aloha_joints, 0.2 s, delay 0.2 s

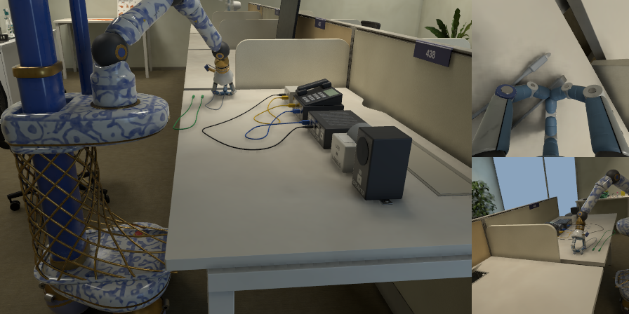R joints -51 53 -9 88 66 25 -29, 455 504 755, 10 52 -85, 93 25 27, 3, tips 0 -10 132, 6 4 130, -8 6 132. Torso joints 457. Base. Camera 334 -1367 1195, 8 92 -37, 100 -9 0
[-0.891, 0.924, -0.150, 1.528, 1.152, 0.442, -0.514, 0.02, 0.000, -0.010, 0.132, 0.006, 0.004, 0.130, -0.008, 0.006, 0.132, 0.457, 0.000, 0.000, 0.000]

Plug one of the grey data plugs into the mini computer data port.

[-0.900, 0.910, -0.163, 1.528, 1.133, 0.459, -0.490, 0.00, 0.000, -0.004, 0.128, 0.001, 0.000, 0.127, 0.000, 0.000, 0.126, 0.457, 0.000, 0.000, 0.000]
